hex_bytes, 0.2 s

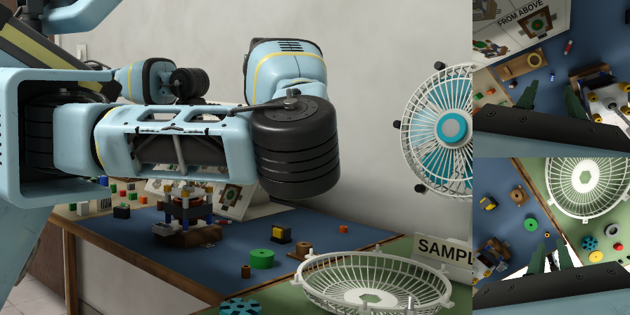R 59 200 909, 0 100 0, 37 0 -93, 22. L -106 252 1259, 0 100 0, 13 0 -99, 50. Base. Camera 371, 0 17 99, 100 -1 0

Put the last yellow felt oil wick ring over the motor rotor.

800800800800800800CBB8C866596F80E80C5848BE800800800
